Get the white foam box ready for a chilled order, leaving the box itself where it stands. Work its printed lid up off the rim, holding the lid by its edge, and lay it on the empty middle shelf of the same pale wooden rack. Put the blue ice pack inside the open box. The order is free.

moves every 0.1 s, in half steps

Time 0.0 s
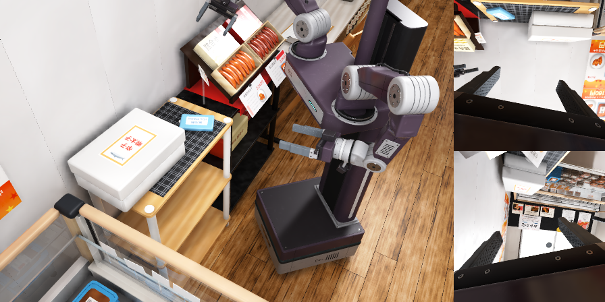C545 R491688617461522411589535470110e548634638 L553706477412511546453480414110e614636436

hold
R500498500
L500506500
Re502504497 L501512498e500512500
R501498498e506508494 L501516498e501518503
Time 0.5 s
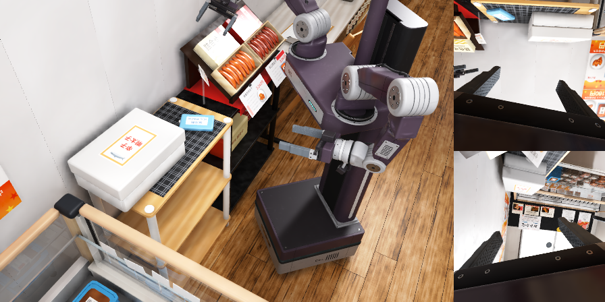C545 R491688618461522411589535470110e548634638 L553707477412511546453480414110e614637436

Re507512492 L500522500e501522503
Re507514492 L500526500e499526502
Re508516490 L501530498e500532500
Re508518490 L501534498e500534500
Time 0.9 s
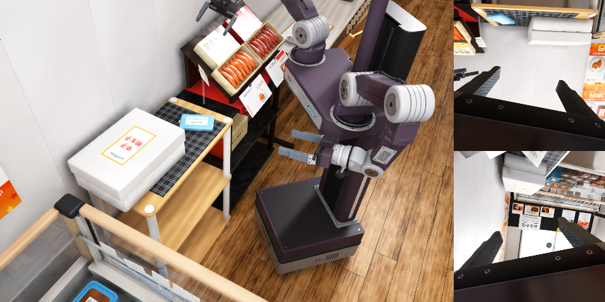C545 R491688617461522411589535470110e550637636 L553713477412511546453480414110e614643436

Re508520490 L500538500e500538500
Re508522490 L500540500e500542500
Re509524489 L500542500e501542498
Re508526490 L501542498e500544500
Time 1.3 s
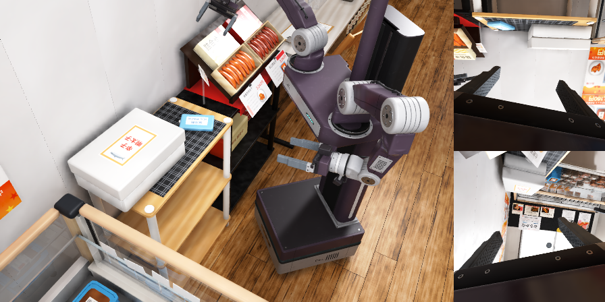C545 R491688617461522411589535470110e551642634 L553722477412511546453480414110e614652436

Re508526490 L501542498e500542500
Re508526490 L500540500e500542500
Re508528490 L500540500e500540500
Re507530492 L500536500e499536502
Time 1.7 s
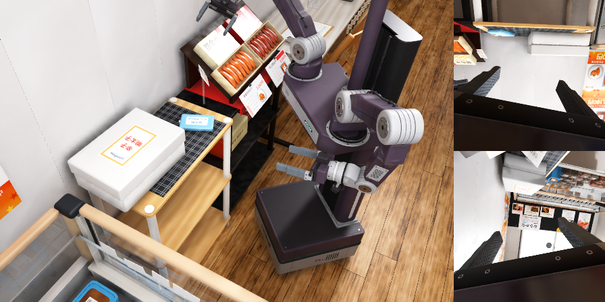C545 R491688617461522411589535470110e553647632 L553731477412511546453480414110e614661436

Re507528492 L500532500e500532504
Re506524494 L500528500e501528503
R500500500e503520495 L500524500e500526500
Re502516497 L500520500e500520500
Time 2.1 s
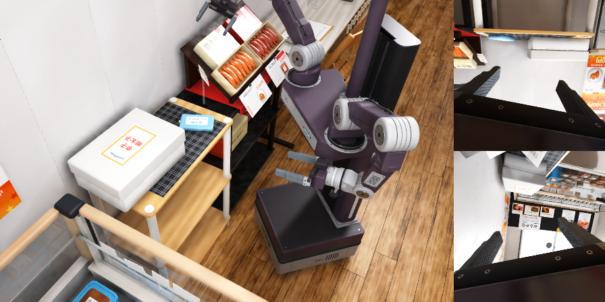C545 R491688617461522411589535470110e554653630 L553737477412511546453480414110e614668436

L501514498e500516500
L501508498e500508500
hold
hold
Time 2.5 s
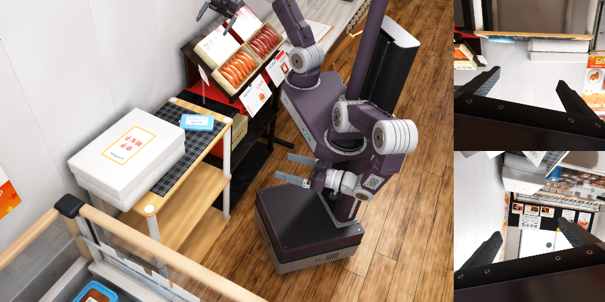C545 R491688617461522411589535470110e555654630 L553739477412511546453480414110e614670436

R502508480510496506500 L477500501491502504462
R505514462521490512500 L453498502483504509500
R506516448527488513500 L436498501478506511500
R506516444531488515500 L429498500475506511500
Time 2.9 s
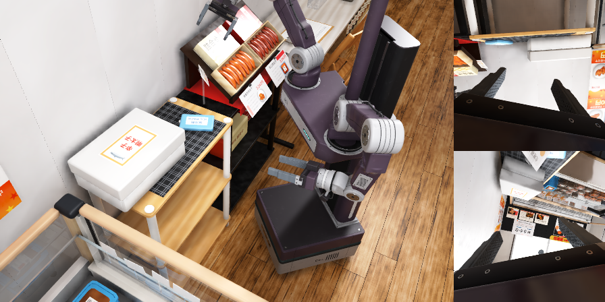C545 R492690611464531412587544480110e556650625 L544739477413511548451468418075e603669437

R506516444532486516500 L428496501473506512500
R508516445532486516500 L428494501473506512500
R508516448532486516500 L427496500474506513500
R508516448531486515500 L428496499474504513500
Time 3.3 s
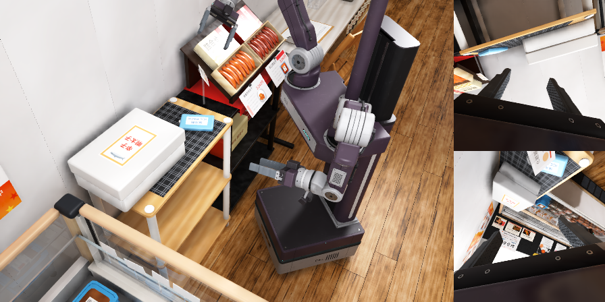C545 R493694598468547418582557500110e560642613 L528738477415513550451449430072e587666443

R507514447531486515500 L428496499474504513500
R507514447532486516500 L428496501473506512500
R507514447532486516500 L428496501473506512500
R506514448531488515500 L428496499473504515500
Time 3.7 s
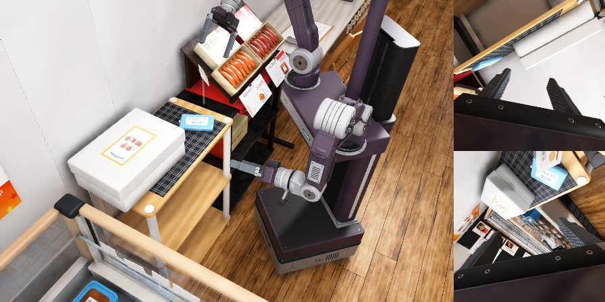C545 R495697586469561427573564523110e566637602 L513738477416516552452432444072e576664450

R508514449531488515500 L427494500473504515500
R508514449531486515500 L427496500473506512500
R506514448531486515500 L428496501473506512500
R506514448531488515500 L428496501474506513500
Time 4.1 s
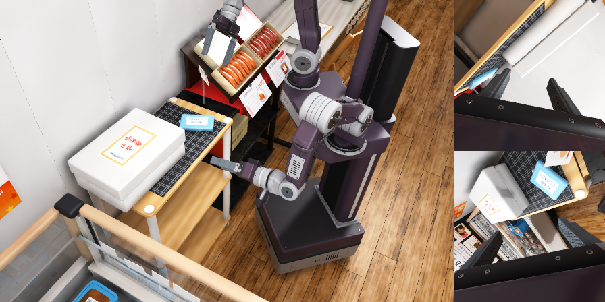C545 R496701575468573440563564545110e574634594 L496737477417518553457418461072e568665456

R506512448530488516500 L428496499474506513500
R505512450530486516500 L428494499473504512500
R504514452531486515500 L427494500473504512500
R503516454531488515500 L428496501473506512500
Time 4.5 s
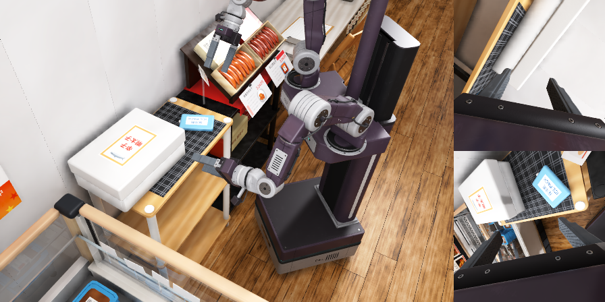C545 R496705564464582455550558565110e582633590 L480736477418521554464409480072e562667460

R500518459530488516500 L428496501473506512500
R497522464530486516500 L427494500472504514500
R490530472530486516500 L427496500473504515500
R487536479530486516500 L429496500474506513500
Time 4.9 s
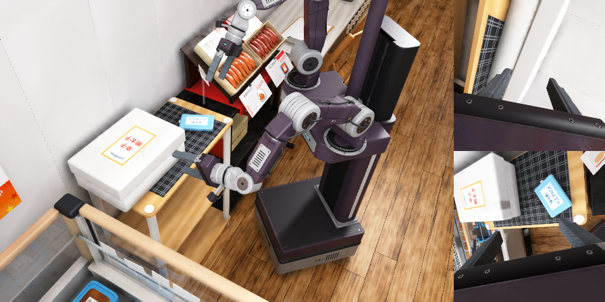C545 R495710556458586470536546581110e584633589 L465735477419524553472404500072e556672464

R485536485526488515500 L438496500476504510500
R487530490521490512500 L453494499482502508500
R493516496512494507500 L475496500490500506500
L491498500
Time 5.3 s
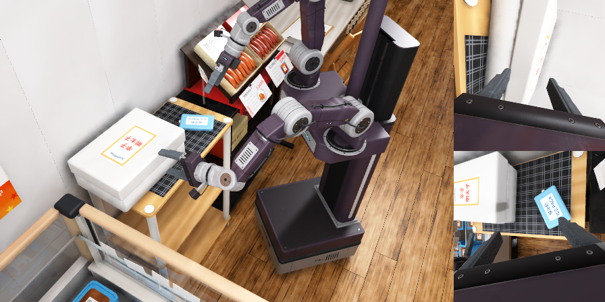C545 R492716553452586481526535590110e580633587 L454735477419526553478403514072e552677465

R503500502 L500498500
hold
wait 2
R502498501
R503498502
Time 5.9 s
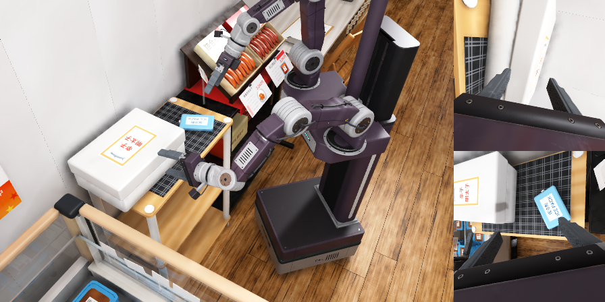C545 R492717553452586481526535590110e580633587 L454735477419526552478403514072e552677466

hold
hold
R502498501
hold
R495510504505498503500 L498504503501502503500
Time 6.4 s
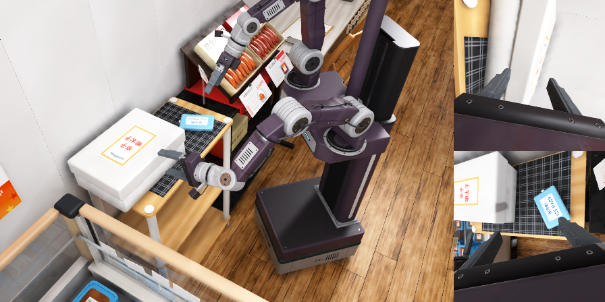C545 R492717553452586481526535590110e580633587 L454735477419525552478403514072e552677466

R483532506516494509500 L491512509504502509500
R473548508523492513500 L484520512508500514500
R469554510524490514500 L482524513512498516500
R472552514523490513500 L482522513512500516500
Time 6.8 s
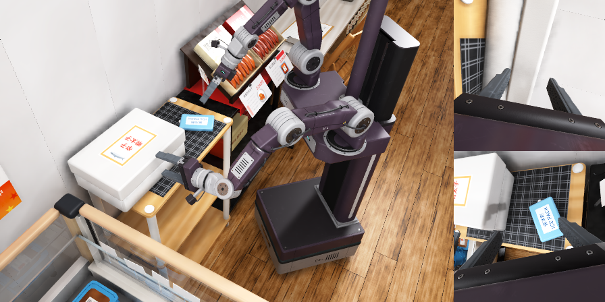C545 R486727555446584491518521596110e573634584 L450740479417514554488401507072e549686465

R479544513519492511500 L483522514509500517500
R482538513516494509500 L486518513508500514500
R481534514514494508500 L486512513506500510500
R481534514514494508500 L487506511
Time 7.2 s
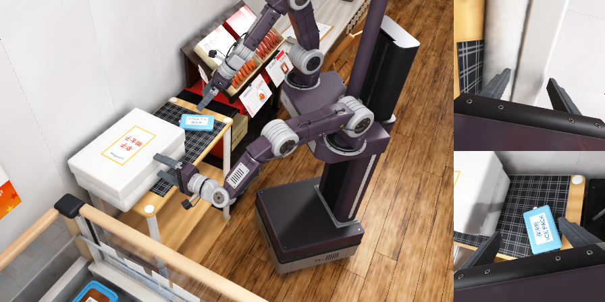C545 R481736558441581498511511599110e565637579 L446744482417504555497400502072e546698466

R481534514514494508500 L488502509502498501500
R479534513514494508500 L492500507
R478534515514494508500 L494498506
R484526512510496508500 L495498504
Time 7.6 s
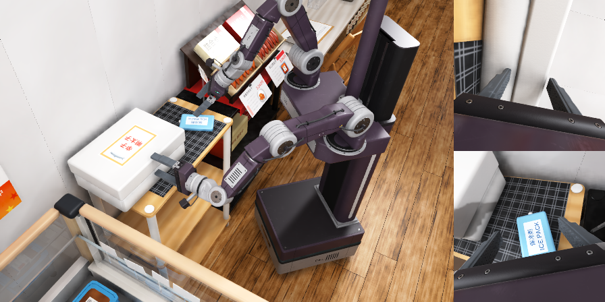C545 R477744561437578503507501600110e556640576 L444744483416504554497400502072e545700467

R493512505504498505500 L498498503
hold
R502496501
hold
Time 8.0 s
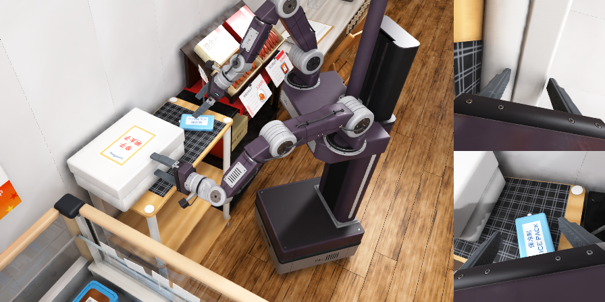C545 R476745561436577504506500600110e555641575 L444744483416504554497400502072e545700467

hold
hold
L503496502
hold
hold
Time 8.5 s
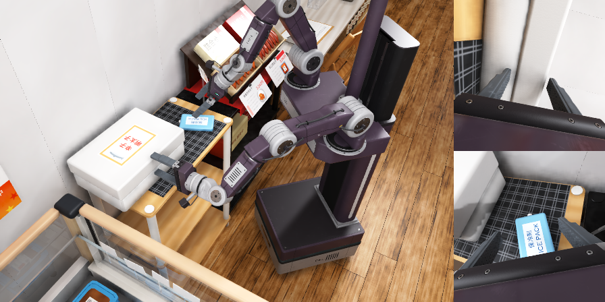C545 R476745561436577504506500600110e555641575 L444744483416504554496400502072e545700467

hold
L502498501499500502478
hold
hold
hold
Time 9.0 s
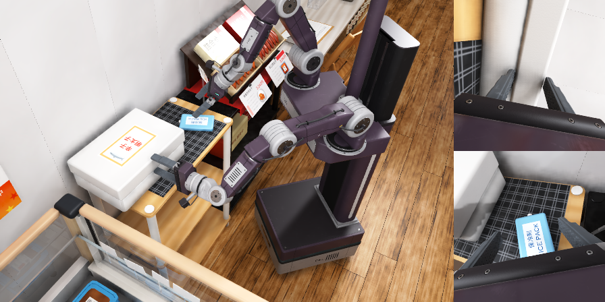C545 R476745561436577504506500600110e555641575 L444744483416504554497400502056e545700467

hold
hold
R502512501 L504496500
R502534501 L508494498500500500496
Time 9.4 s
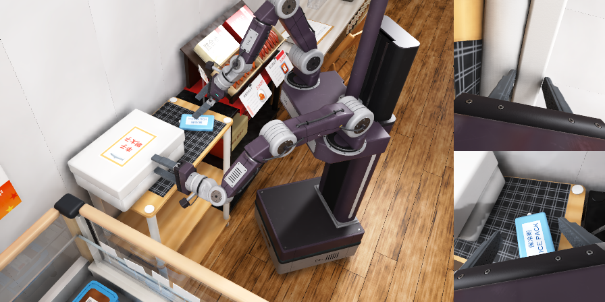C545 R476747561436577504506500600110e554642574 L445744483416504554497400502053e545700467

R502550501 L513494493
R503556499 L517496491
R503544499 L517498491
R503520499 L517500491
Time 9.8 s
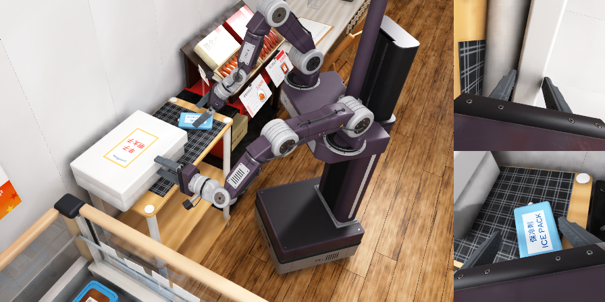C545 R476757561436577504506500600110e546648571 L447744481416504554497400502052e546698466

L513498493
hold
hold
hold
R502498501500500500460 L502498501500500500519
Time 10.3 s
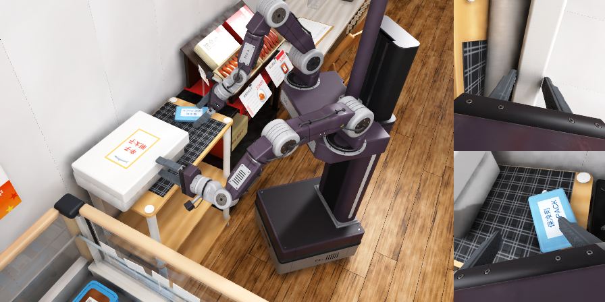C545 R476757561436577504506500600110e546648570 L448744480416504554497400502052e547697465

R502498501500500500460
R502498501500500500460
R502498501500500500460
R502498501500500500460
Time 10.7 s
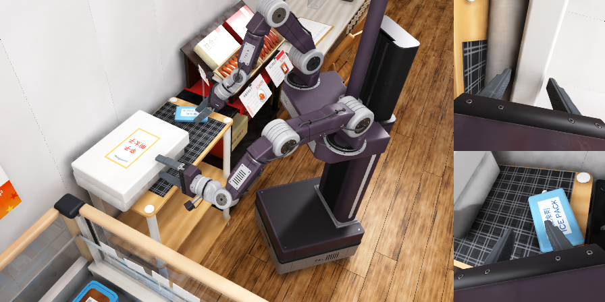C545 R476757561436577504506500600044e546648570 L448744480416504554497400502071e547697465

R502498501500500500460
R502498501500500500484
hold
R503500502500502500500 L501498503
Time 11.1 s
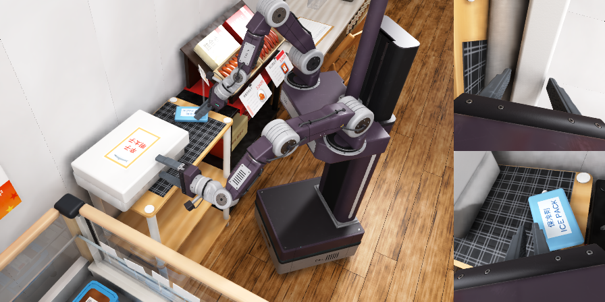C545 R476757561436577504506500600014e546648570 L448744480416504554497400502071e547697465

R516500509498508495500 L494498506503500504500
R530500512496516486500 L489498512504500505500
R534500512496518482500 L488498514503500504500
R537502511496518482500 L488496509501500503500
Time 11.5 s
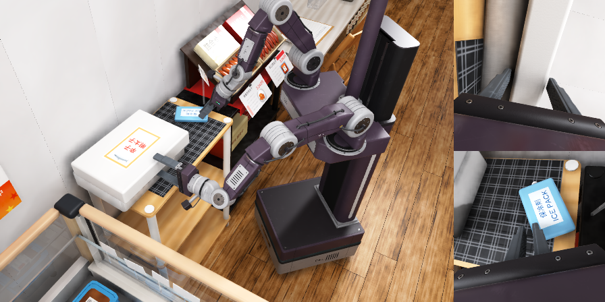C545 R482757563445583509517501599014e548646571 L446743482416500555500400500071e546700466

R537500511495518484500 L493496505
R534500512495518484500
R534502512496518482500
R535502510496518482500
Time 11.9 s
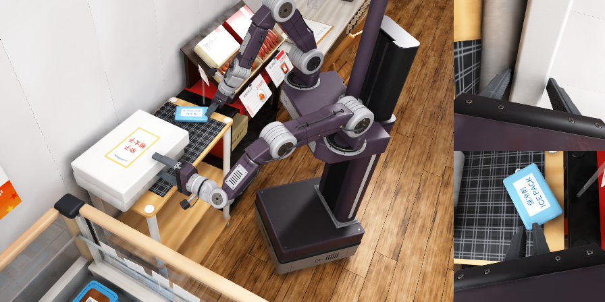C545 R489757565457589513530501595014e551644572 L445743483416500555500400500071e545701467

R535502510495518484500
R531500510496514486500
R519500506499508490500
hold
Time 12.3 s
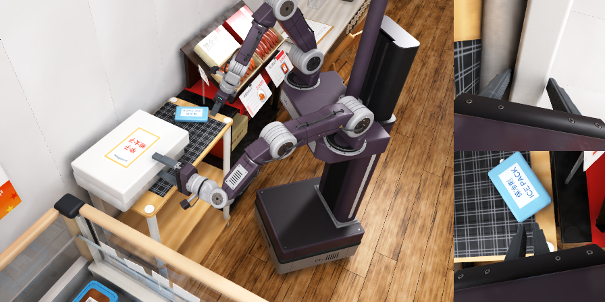C545 R494758566465593514538500592014e552643573 L445743483416500554500400500071e545701467

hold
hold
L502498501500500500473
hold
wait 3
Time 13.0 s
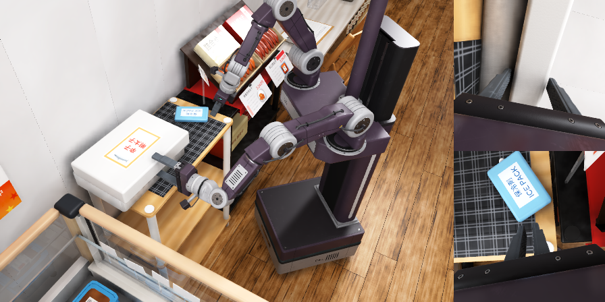C545 R494758566466593514538500592014e552643573 L445743483416500554500400500071e545701467

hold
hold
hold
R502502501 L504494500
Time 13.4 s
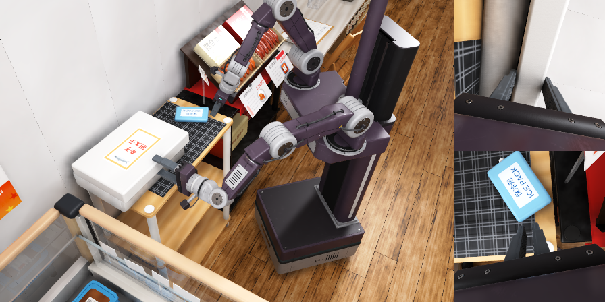C545 R494758566466593514538500592014e552643573 L445744483416500554500400500050e545701467

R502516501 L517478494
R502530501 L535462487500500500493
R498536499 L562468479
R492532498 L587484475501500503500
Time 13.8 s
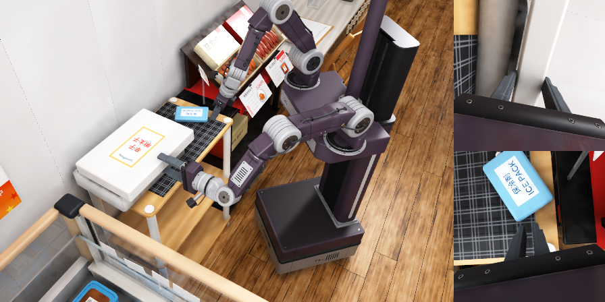C545 R494764566466593515538499592014e548646571 L452739480416501554499400500049e548691464

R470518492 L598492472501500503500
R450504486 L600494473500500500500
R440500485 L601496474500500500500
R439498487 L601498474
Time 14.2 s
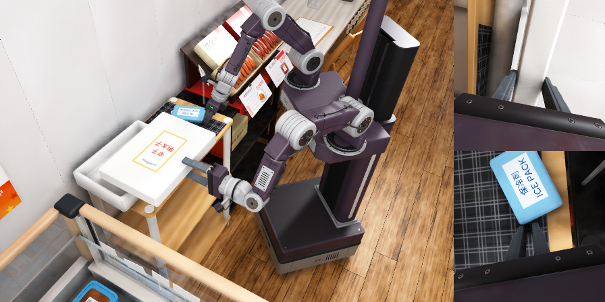C545 R484766564466593515538499592014e542651569 L474738474415501552499400500049e556682457

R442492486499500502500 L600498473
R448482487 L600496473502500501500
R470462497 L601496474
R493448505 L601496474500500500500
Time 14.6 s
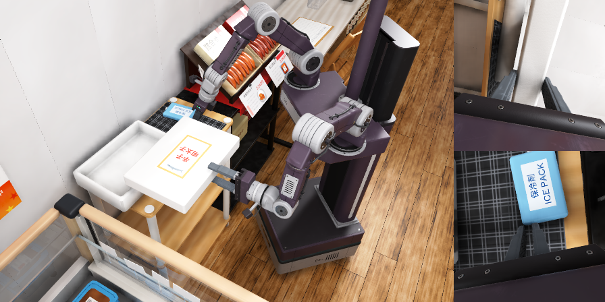C545 R474762561466593515539500592014e539654569 L495738468414500551500400500049e567677448

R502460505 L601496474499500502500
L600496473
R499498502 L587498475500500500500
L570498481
